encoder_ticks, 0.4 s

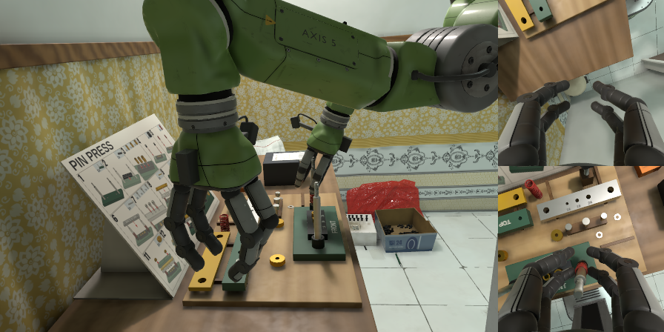R joints -32 -48 59 83 137 92 -68, 385 -83 101, 38 -7 -92, -26 -97 -4, 17, tips 18 -17 147, 18 16 146, -18 17 147, -18 -17 147. L joints 25 -1 51 61 57 -144 10, 486 387 196, 0 0 -100, -92 39 0, 34, tips 18 25 146, 18 -25 147, -18 -25 146, -18 25 146. Torso joints 814. Base. Camera 393 753 420, 14 -94 -31, -99 -12 -9
1683,1497,2715,2997,3612,3090,1270,17,18,-17,147,18,16,146,-18,17,147,-18,-17,147,2333,2034,2632,2742,2701,405,2157,34,18,25,146,18,-25,147,-18,-25,146,-18,25,146,814,0,0,2048

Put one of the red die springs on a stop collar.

1684,1501,2705,2994,3618,3076,1276,31,18,-24,147,18,23,147,-18,22,146,-18,-23,146,2333,2034,2632,2742,2701,405,2157,34,18,25,147,18,-25,147,-18,-25,146,-18,25,147,814,0,0,2048
